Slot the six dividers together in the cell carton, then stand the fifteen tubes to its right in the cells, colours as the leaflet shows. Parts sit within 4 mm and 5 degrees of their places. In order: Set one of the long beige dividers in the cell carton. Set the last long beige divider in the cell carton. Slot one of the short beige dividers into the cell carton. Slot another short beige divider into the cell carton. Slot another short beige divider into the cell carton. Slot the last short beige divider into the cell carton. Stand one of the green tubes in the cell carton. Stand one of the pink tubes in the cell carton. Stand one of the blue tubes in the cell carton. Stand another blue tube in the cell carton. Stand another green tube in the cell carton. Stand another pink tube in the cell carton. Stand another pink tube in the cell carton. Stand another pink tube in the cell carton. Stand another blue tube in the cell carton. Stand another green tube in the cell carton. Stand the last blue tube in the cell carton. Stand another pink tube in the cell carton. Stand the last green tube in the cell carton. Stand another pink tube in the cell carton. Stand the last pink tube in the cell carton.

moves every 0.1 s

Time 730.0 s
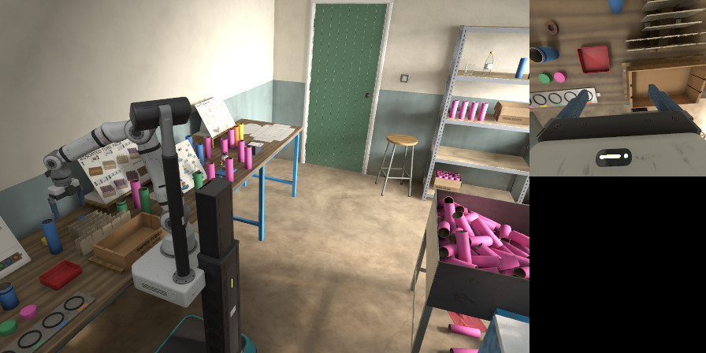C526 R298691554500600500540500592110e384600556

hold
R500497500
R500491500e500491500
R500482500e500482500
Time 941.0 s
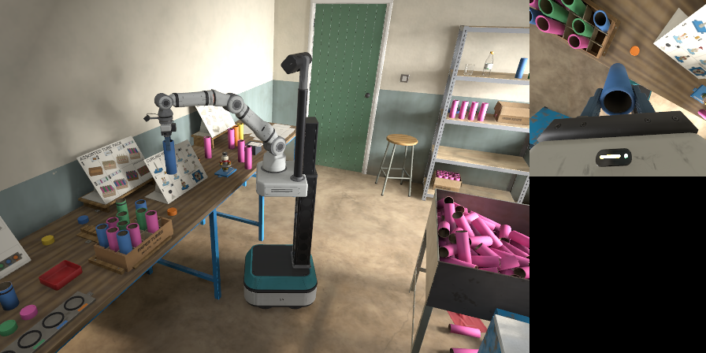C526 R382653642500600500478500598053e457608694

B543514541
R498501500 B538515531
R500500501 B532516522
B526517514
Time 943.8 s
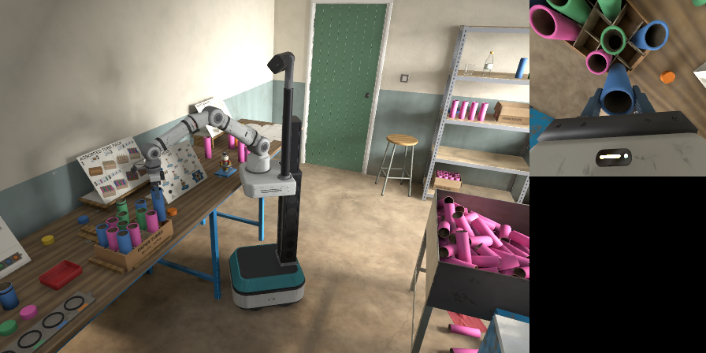C526 R371705612500600501464500593053e434621674

R500515500
R500512500
R500510500
R500505500
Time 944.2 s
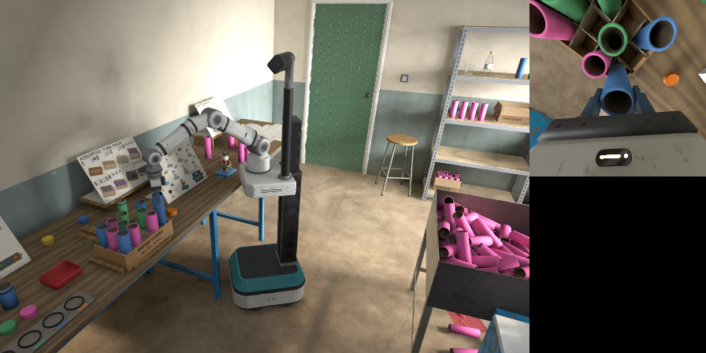C526 R371711612500600500464500593053e433623674

hold
hold
R501507501
R501517501
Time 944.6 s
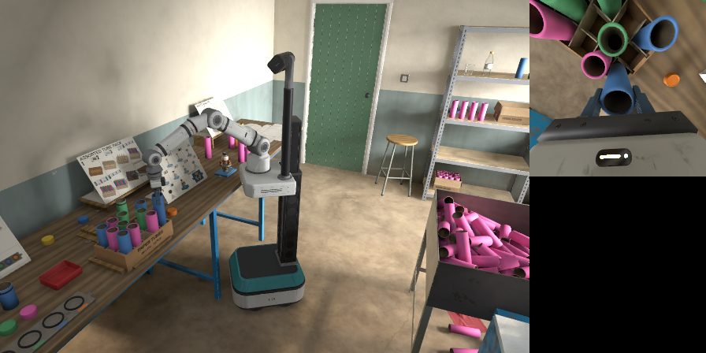C526 R371711612500600500464500593053e433623673

R500529500
R500536500
R500533500
R500522500
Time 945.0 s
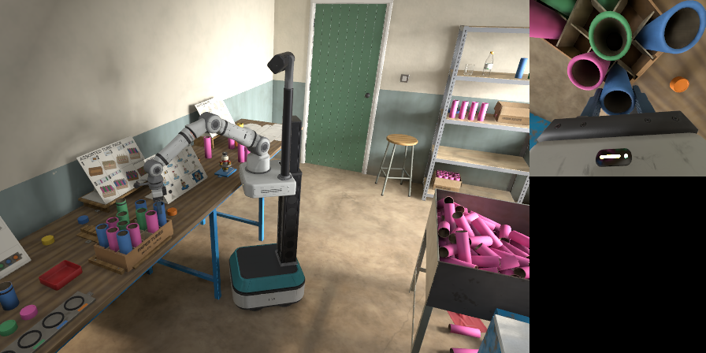C526 R371726612500600501464500593053e431629671

R501512501
R501505501500500500513
R500502500
hold
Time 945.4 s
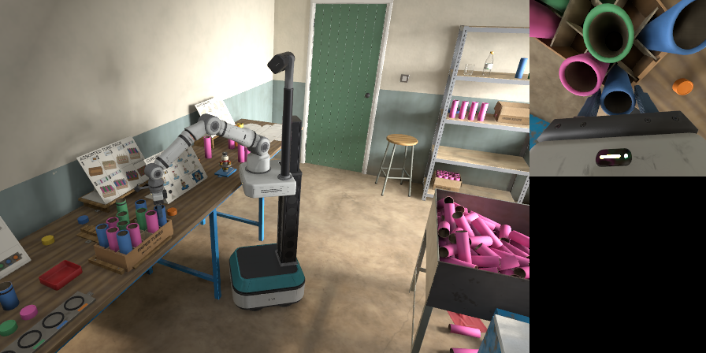C526 R371729612500600500464500593065e430630670

hold
hold
hold
R501492500
R501483500
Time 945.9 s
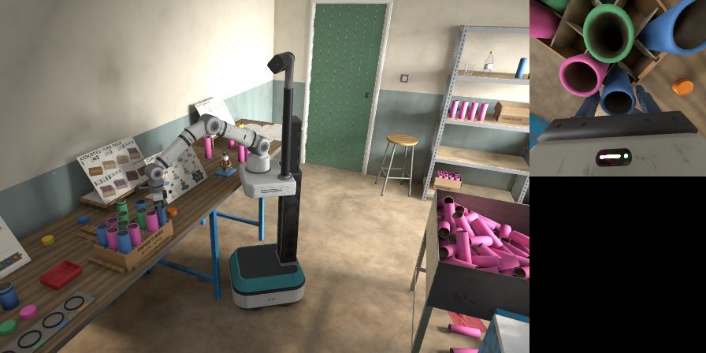C526 R371728612500600500464500593066e430630671

R500469501
R500460504500500500510
R501462514
R502470526
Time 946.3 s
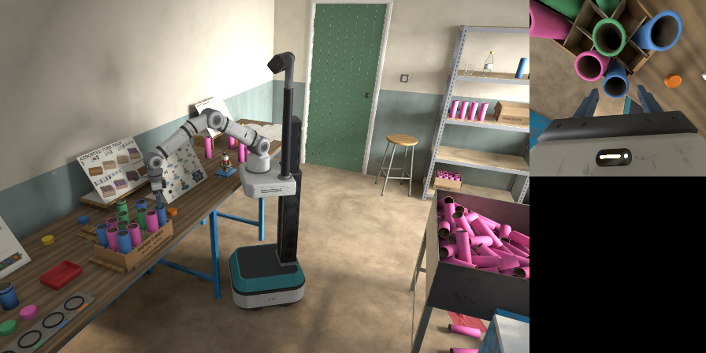C526 R371714614500600500464500593075e433622675

R503478542
R504484555
R505486563
R505486566
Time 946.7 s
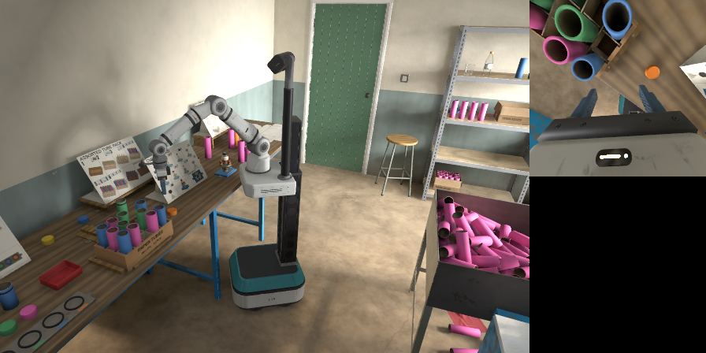C526 R372707633500600500464500593076e438607688

R505486566
R506486566
R506486566
R505487566
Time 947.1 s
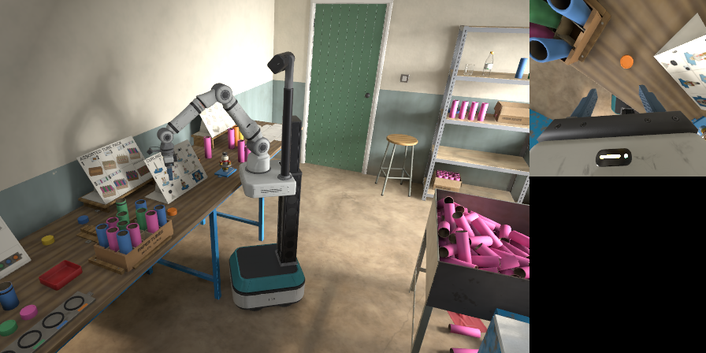C526 R374701661500600500464500593076e444596705

R504487566
R505486567
R505486567
R505486567
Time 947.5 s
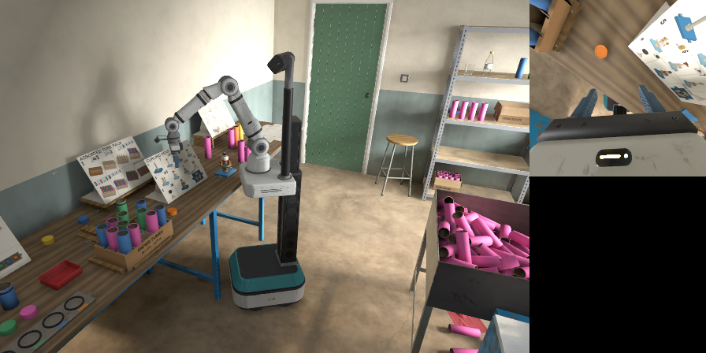C526 R376695693500600500464500593076e452589718

R505487566
R505487566
R505489567
R504492568
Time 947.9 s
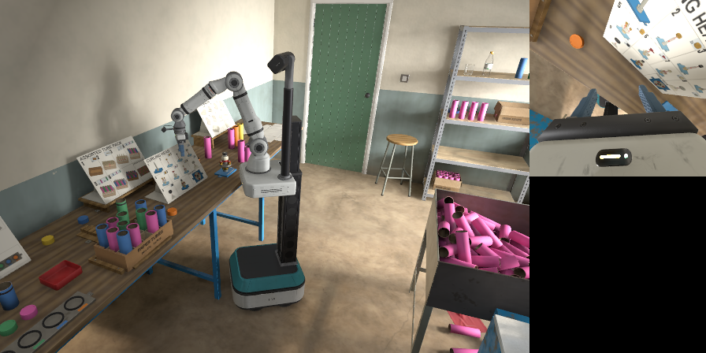C526 R379689721500600500464500593076e458585729

R504496568
R504498568
R505499568
R505500569
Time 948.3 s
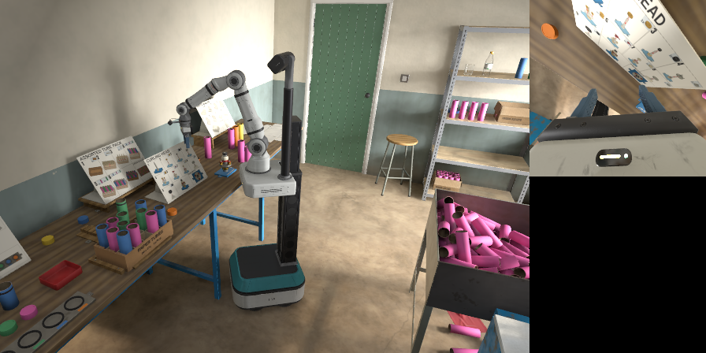C526 R380688747500600500464500593076e460585737

R505500569
R504500569
R504500569
R504500569
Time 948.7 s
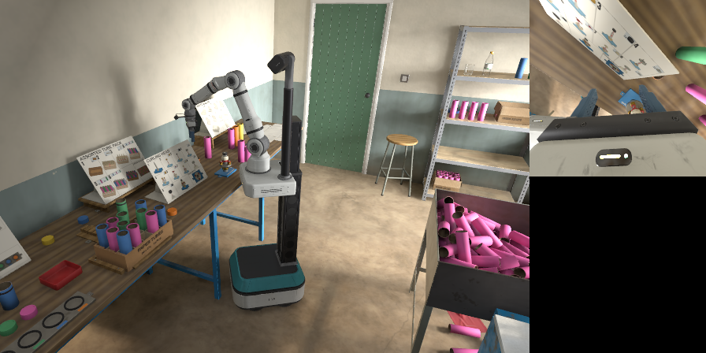C526 R382688779500600500464501593076e457587747

R504500569
R505501569501499500500
R505503569
R505506569
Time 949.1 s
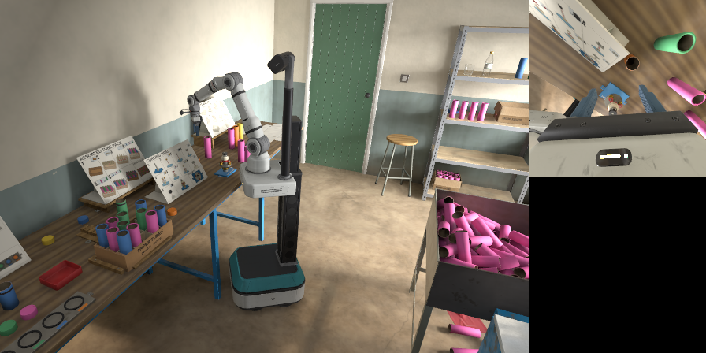C526 R384689808500600500463500593076e453591760

R504511568
R504516567
R504519566
R504520566
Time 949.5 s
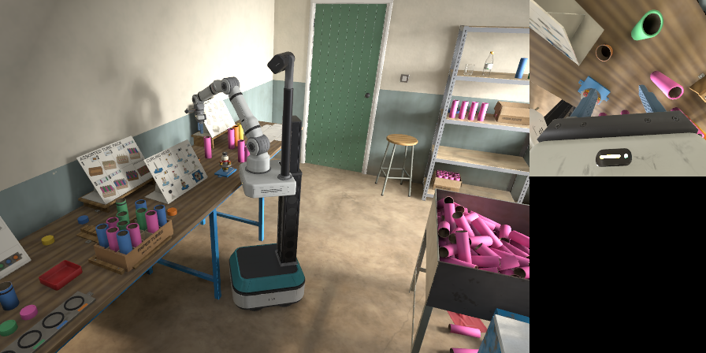C526 R386694836501600500463500593076e447602776

R505520566
R505520567
R505520566
R504521563
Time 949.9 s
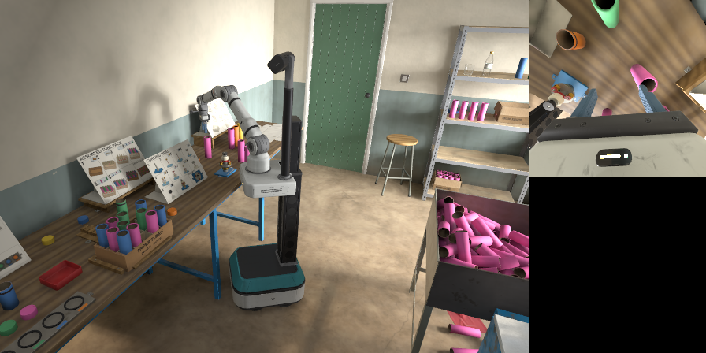C526 R388702864501600500463501593076e443618794

R503522552
R502522539
R501519524
R501515512
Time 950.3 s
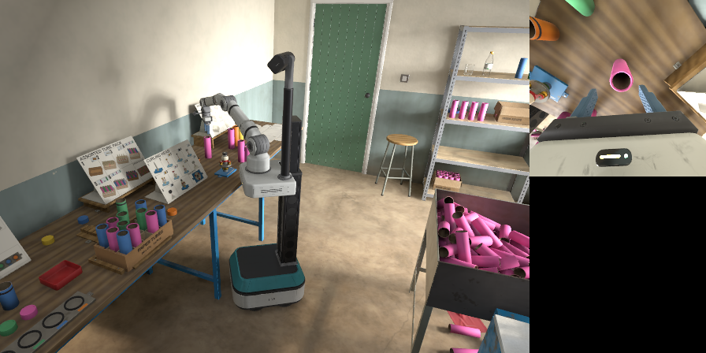C526 R389711881501600500463500593076e441636806

R500508505
hold
hold
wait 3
R499500499
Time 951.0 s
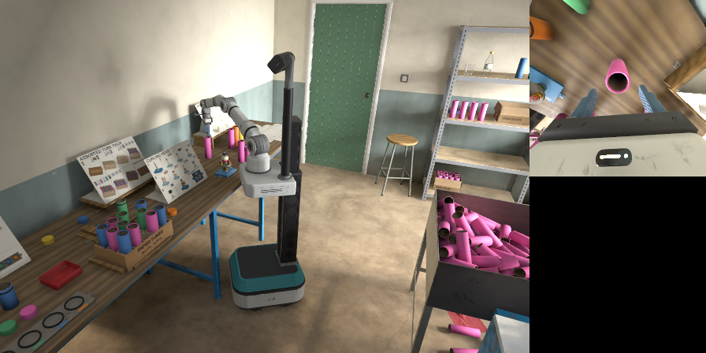C526 R389713883500600500463500593076e440638807

hold
hold
hold
R499508500
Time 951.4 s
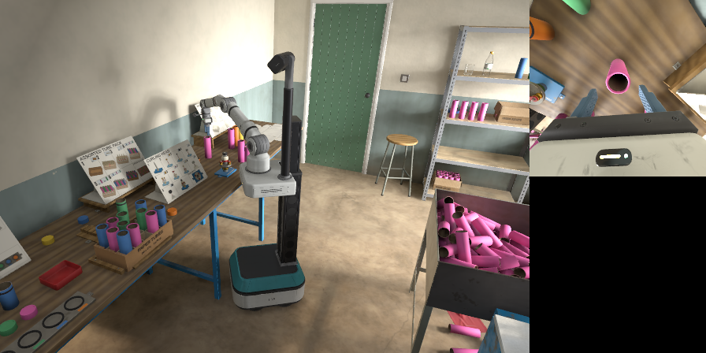C526 R389713882500600500463500593076e440638807

R498517500500500500494
R498528500
R500534500
R501530500
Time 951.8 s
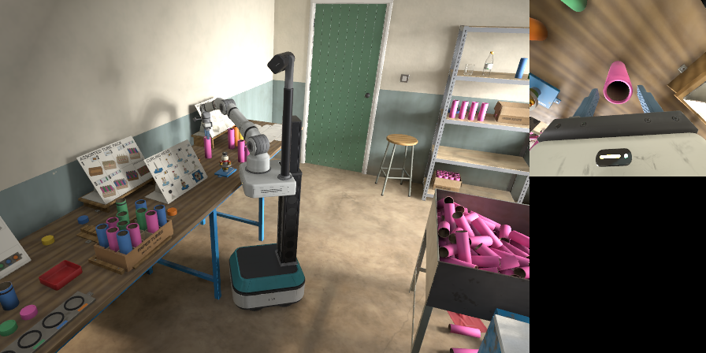C526 R388724882501600500463500593070e439642808

R500522500500500500481
R500511500
hold
hold
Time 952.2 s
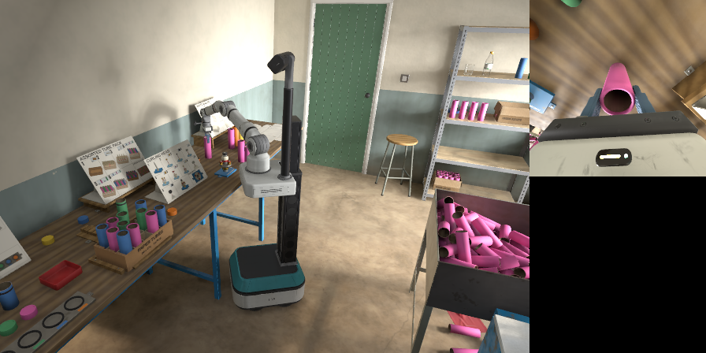C526 R388730882501600500463500593053e438645809

hold
hold
R499491500
R499481500
